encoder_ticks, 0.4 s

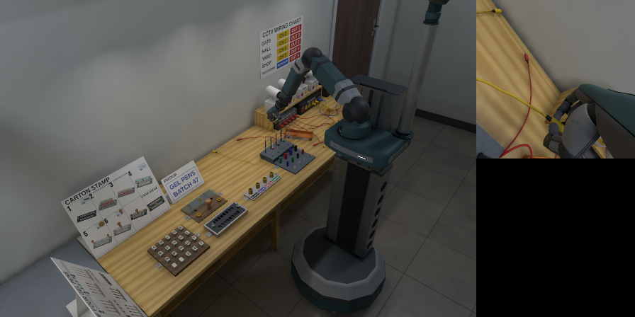R joints 105 58 92 -4 -22, -99 -596 123, -21 8 -97, 4 -100 -8, 0, tips 18 35 106, 19 55 108, 7 45 63. Torso joints 778. Base. Camera 1329 634 1243, -54 -60 -59, -71 70 -6
3244,2711,3094,2000,1802,0,18,35,106,19,55,108,7,45,63,778,0,0,2048

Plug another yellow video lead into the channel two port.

3247,2712,3094,2000,1797,0,20,50,98,22,41,98,7,44,64,778,0,0,2048
